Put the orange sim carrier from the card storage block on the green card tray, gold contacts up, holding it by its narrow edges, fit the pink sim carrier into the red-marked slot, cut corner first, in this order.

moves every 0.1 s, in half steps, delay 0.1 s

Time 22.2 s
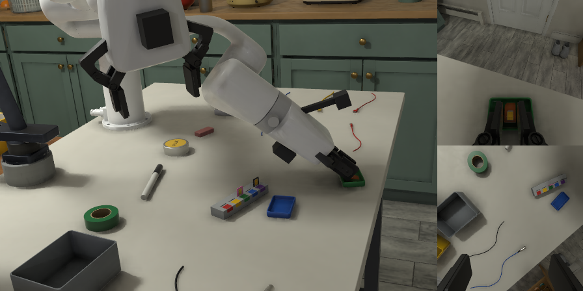C522 R476553419505599513591491540089e368476405 L551608476575566497496500400021e431516510

hold
hold
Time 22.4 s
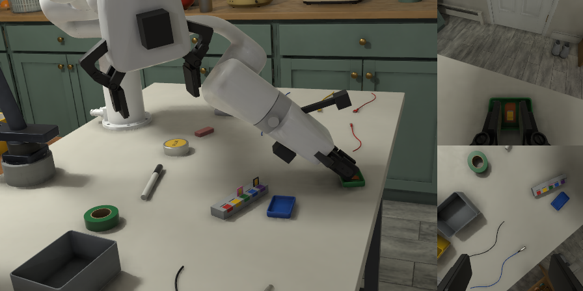C522 R476553419505599513591491540089e368476405 L551608476575566497496500400022e431516510

hold
L500494500
L500486500
L500474500
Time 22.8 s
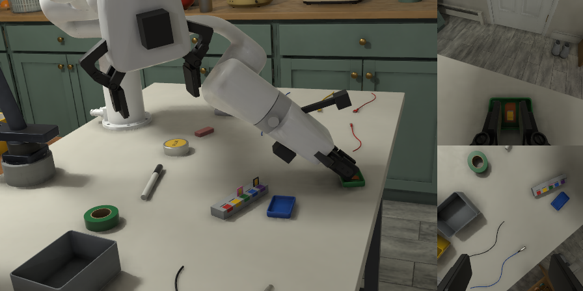C522 R476553419505599513591491540089e368476405 L551607476575566497496500400022e431515511

L500472500
L500478500
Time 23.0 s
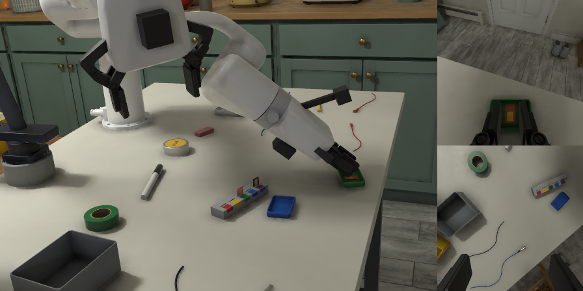C522 R476553419505599513591491540089e368476405 L551604475575566497496500400022e431512512

hold
hold
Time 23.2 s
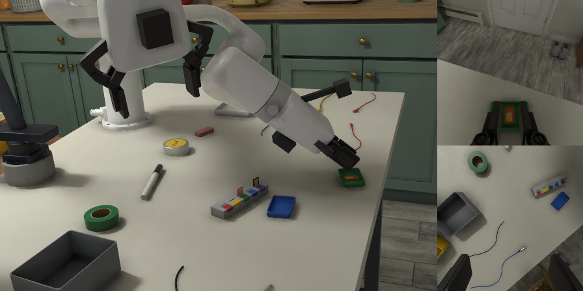C522 R476553419505599513591491540089e368476405 L551602476575566497496500400022e430512512

hold
L489496495501504502508
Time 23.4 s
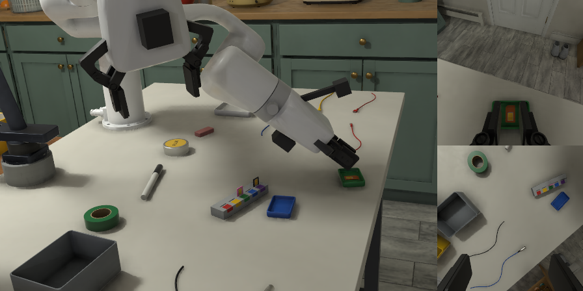C522 R476553419505599513591491540089e368476405 L551602476575566497496500400022e430512512

L477490492502510506500
L457482484504520509500
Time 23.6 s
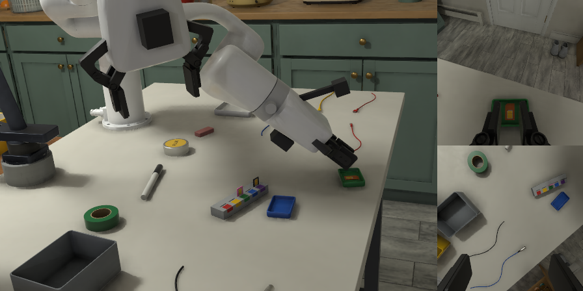C522 R476553419505599513591491540089e368476405 L548601475574567495492500400026e430509514

L442478480506526513500
L424480472506532515500
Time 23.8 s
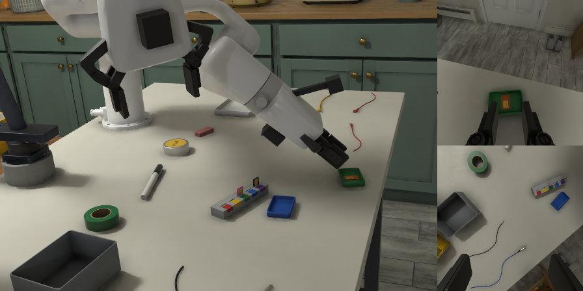C522 R476553419505599513591491540089e368476405 L542599473570570489483502402030e430503518

L420484473506534515500
L416492474506534515500
